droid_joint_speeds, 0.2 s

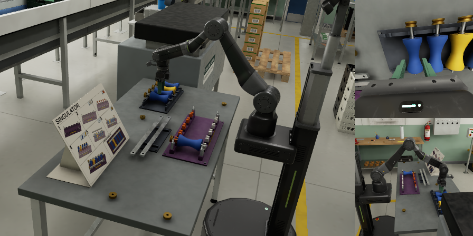R joints 8 53 63 0 64 -8, 661 -147 89, 0 0 -100, 1 -100 0, 44. Torso joints 484. Base. Camera 82 1790 916, 21 -87 -44, -96 -28 9

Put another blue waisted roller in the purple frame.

[0.00, 0.24, 0.03, 0.00, -0.27, 0.00, 0.60, 0.000, 0.000, 0.000, 0.00]
